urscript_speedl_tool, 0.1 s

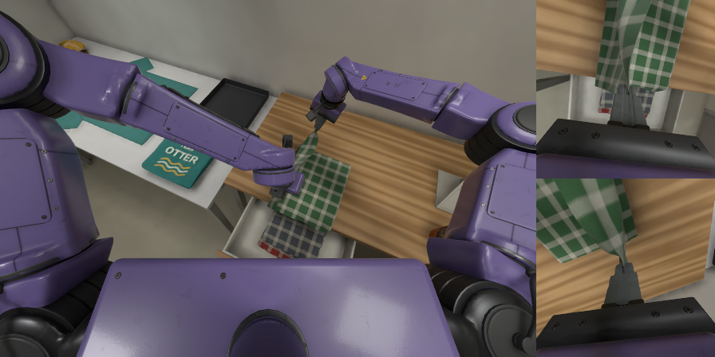R 189 491 488, -1 98 20, -81 -12 58, 2. L 60 479 225, 24 94 23, 90 -12 -43, 2. Base. Head 0 62. Camera 1521, 0 88 47, 100 0 0

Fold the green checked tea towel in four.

speedl(in_tool([-0.009, -0.092, 0.056, -0.10, 0.00, 0.09]), a=5) # right
rq_move(253) # right
speedl(in_tool([-0.025, 0.078, 0.074, 0.16, 0.06, 0.07]), a=5) # left
rq_move(244) # left
set_base([0.000, 0.000, 0.00])
set_head([0.00, 0.00])
